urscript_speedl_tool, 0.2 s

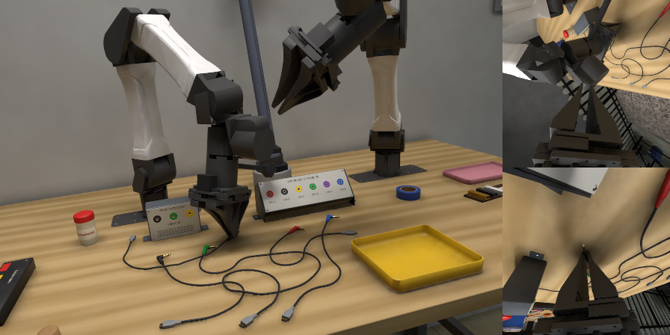R -61 314 656, -14 97 -20, 83 1 -56, 6. L 41 82 622, -80 60 -8, 54 66 -53, 13. Camera 329, -2 28 96, 100 9 0

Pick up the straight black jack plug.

speedl(in_tool([-0.039, -0.006, -0.084, -0.08, -0.07, -0.10]), a=5) # right
rq_move(249) # right
speedl(in_tool([-0.004, -0.003, 0.018, 0.02, 0.02, 0.01]), a=5) # left
rq_move(210) # left
